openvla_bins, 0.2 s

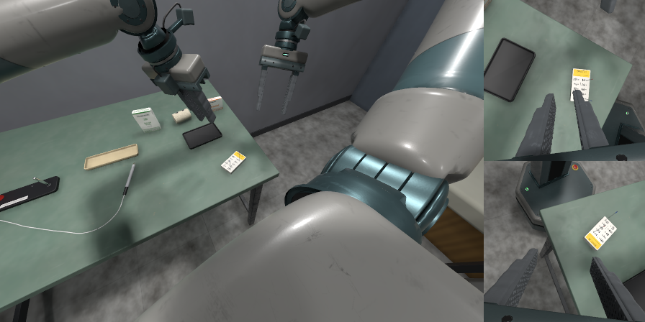R 98 -176 541, -16 88 46, -99 -12 -10, 76. L -101 -127 456, 25 41 88, 89 27 -38, 26. Camera 1311, 0 -58 -82

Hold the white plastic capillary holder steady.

117 140 136 115 138 142 141 141 135 135 137 147 149 32
